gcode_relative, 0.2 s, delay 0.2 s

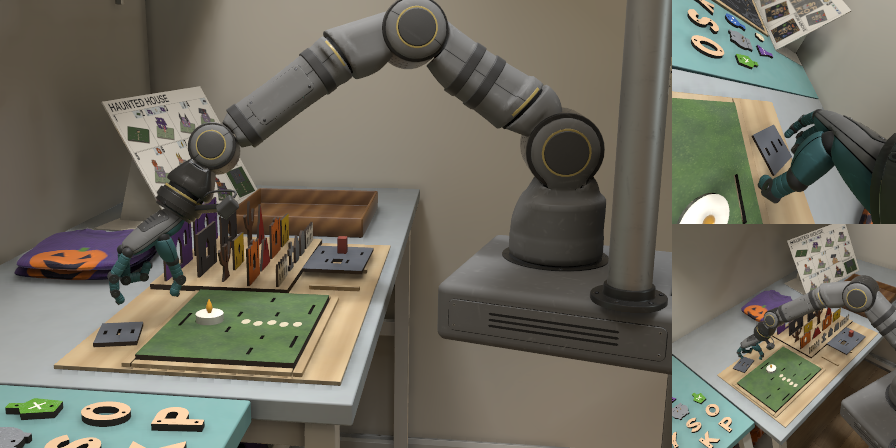R 532 332 62, 1 -1 -100, 62 79 0, 41, tips 12 3 101, 13 76 101, 5 36 62. Base. Camera -160 1185 415, 42 -88 -23, -90 -43 -1

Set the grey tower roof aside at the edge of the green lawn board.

G91 G1 X11.0 Y8.3 Z-6.5 A-0.1 B0.3 C-6.3 S43.6
